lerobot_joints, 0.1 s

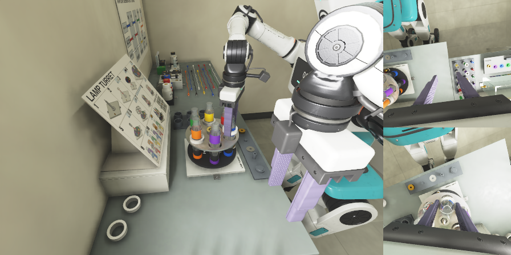R joints 120 6 -103 95 -60 80 -76, 373 35 160, -1 -1 -100, 36 93 -1, 52. L joints 136 79 -101 118 -65 115 -127, 314 368 246, 0 0 -100, -16 99 0, 60. Torso joints 290. Base. Camera 452 576 547, 9 -81 -58, -100 -7 -5
{"right_j1.pos": 119.9, "right_j2.pos": 6.2, "right_j3.pos": -102.9, "right_j4.pos": 95.5, "right_j5.pos": -60.4, "right_j6.pos": 79.6, "right_j7.pos": -75.7, "right_grip.pos": 41, "left_j1.pos": 135.6, "left_j2.pos": 78.6, "left_j3.pos": -100.7, "left_j4.pos": 118.0, "left_j5.pos": -64.9, "left_j6.pos": 115.3, "left_j7.pos": -126.8, "left_grip.pos": 47, "t1.pos": 289.6, "forward.pos": 0.0, "left.pos": 0.0, "turn_left.pos": 0.0}

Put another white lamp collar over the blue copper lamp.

{"right_j1.pos": 118.5, "right_j2.pos": 6.1, "right_j3.pos": -104.1, "right_j4.pos": 96.6, "right_j5.pos": -62.1, "right_j6.pos": 77.7, "right_j7.pos": -74.8, "right_grip.pos": 33, "left_j1.pos": 135.6, "left_j2.pos": 78.6, "left_j3.pos": -100.7, "left_j4.pos": 118.0, "left_j5.pos": -64.9, "left_j6.pos": 115.3, "left_j7.pos": -126.8, "left_grip.pos": 47, "t1.pos": 289.7, "forward.pos": -0.1, "left.pos": 0.0, "turn_left.pos": 0.0}
